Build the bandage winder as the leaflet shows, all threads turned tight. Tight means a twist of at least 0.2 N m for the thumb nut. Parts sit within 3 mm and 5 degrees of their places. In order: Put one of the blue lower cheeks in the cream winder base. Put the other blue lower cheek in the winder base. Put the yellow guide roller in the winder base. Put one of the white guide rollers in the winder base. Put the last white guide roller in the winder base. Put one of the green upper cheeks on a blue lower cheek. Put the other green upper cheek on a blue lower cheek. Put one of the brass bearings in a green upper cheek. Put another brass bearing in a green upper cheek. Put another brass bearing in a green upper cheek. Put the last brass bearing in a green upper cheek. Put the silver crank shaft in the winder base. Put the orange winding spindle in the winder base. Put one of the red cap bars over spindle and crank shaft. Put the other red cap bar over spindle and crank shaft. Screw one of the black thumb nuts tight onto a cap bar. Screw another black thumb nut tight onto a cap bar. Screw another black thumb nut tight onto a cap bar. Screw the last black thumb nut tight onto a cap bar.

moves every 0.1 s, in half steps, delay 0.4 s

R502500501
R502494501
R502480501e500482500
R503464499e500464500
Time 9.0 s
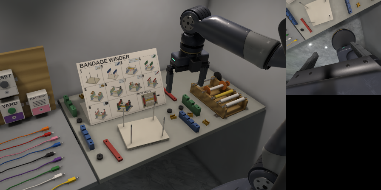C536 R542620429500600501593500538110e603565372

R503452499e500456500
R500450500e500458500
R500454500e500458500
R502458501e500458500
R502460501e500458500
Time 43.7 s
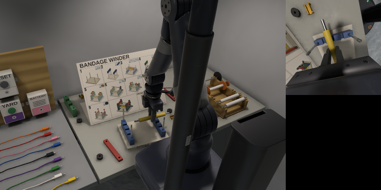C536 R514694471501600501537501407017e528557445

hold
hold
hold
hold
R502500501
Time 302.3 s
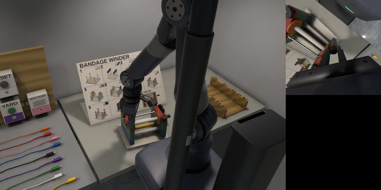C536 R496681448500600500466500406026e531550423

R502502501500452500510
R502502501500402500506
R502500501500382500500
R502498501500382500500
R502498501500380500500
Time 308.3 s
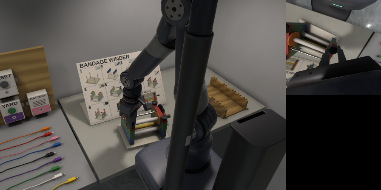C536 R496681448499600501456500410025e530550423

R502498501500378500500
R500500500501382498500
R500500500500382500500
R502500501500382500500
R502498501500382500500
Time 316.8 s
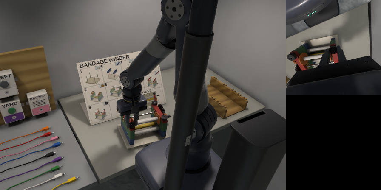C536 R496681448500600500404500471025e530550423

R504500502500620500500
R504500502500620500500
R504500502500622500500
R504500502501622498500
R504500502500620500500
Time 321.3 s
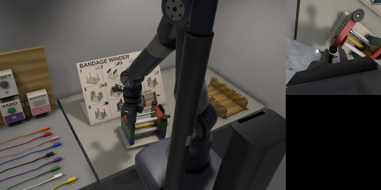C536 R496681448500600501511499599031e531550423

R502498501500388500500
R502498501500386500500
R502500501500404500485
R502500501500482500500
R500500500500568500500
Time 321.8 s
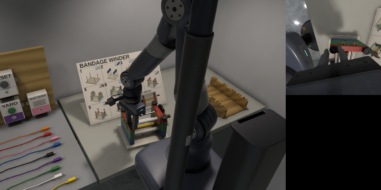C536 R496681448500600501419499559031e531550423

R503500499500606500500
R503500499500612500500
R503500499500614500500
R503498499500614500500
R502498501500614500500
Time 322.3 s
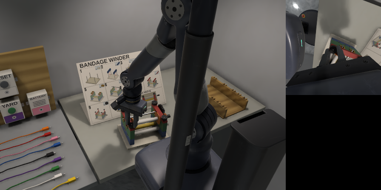C536 R496681448500600501417499555024e530550423

R502498501500614500500
R502498501500612500490
R502498501500612500500
R501498503500612500500
R501498503500614500500
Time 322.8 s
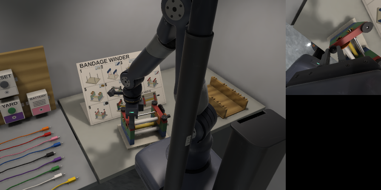C536 R496681448500600501507499600024e531550423

R501498503502614501500
R503498503502614501500
R503498503502614501500
R503498503500614500500
R503498503500614500500
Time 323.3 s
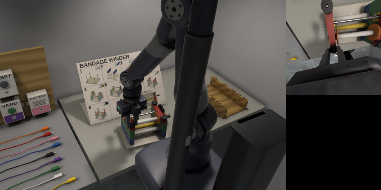C536 R496681448500600500595500532024e530550423

R504498502500616500500
R504498502500616500500
R504498502500610500500
R504498502500572500490
hold
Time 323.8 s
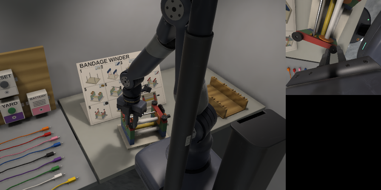C536 R496681448500600500576500435024e530550423

hold
hold
R500498500500502500500
hold
R500498500500502500500
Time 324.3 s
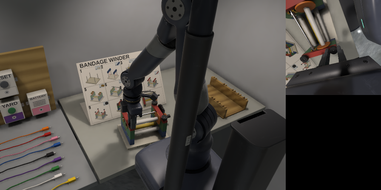C536 R496681448500600500534500406026e531550423

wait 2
R500498500500536500500
R500498500500566500500
R502500501500548500500
R502500501500518500500
hold
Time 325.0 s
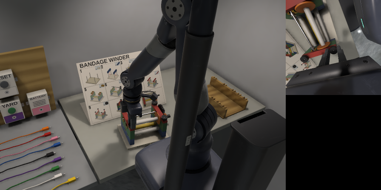C536 R496681448500600500530500405026e530550423

hold
R502500501502538501500
R502500501502566501500
R502500501500550500500
hold
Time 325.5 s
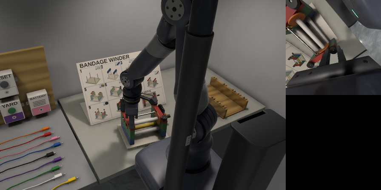C536 R496681448500600500503500400024e530550423

R502498501500506500500
hold
R501498503500502500510
R501498503500502500506
hold
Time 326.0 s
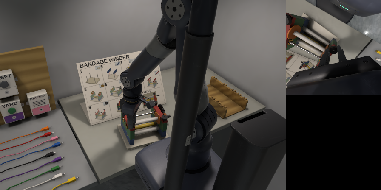C536 R496681448500600501472501404026e531550423

R503500499
hold
hold
hold
R502484501
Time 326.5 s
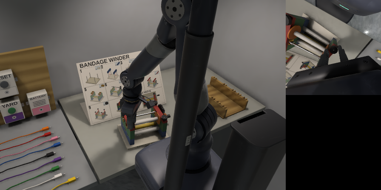C536 R496681448500600501471501404032e531550423

R501466503500494500500
R506456511500476500500
R510454522500456500538
R514454530499440502500
R515454532500432500500
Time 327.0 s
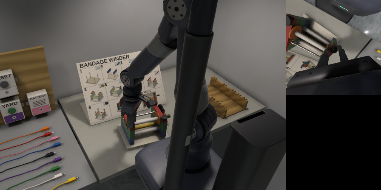C536 R496679448500600501471501404032e532549422

R516456533500430500500
R516458535500428500500
R516460535500428500500
R515462532501430498500
R514464530500436500500
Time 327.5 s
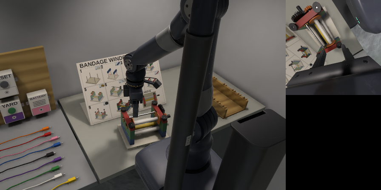C536 R500665456500600501526501403062e543547415

R512468527500444500500
R510476522500458500500
R507484514500472500500
R504492506500486500500
hold
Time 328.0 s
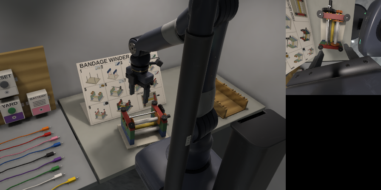C536 R503655464500600500577501436070e547547412

hold
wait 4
R500500500
hold
R500498500
hold
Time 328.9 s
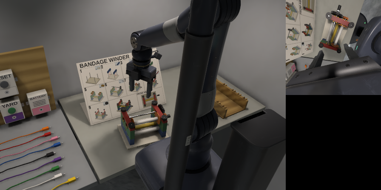C536 R504653466500600500585500447070e548547412

hold
hold
hold
hold
hold
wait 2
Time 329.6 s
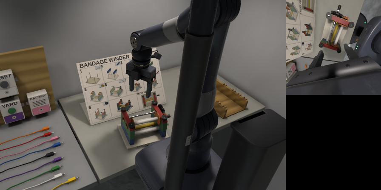C536 R504653466500600500585501447070e548547412

hold
hold
hold
hold
hold
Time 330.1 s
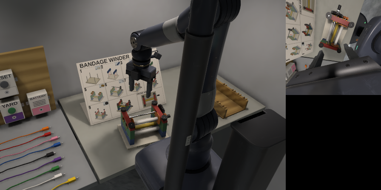C536 R504653466500600500585501447070e548547412

done
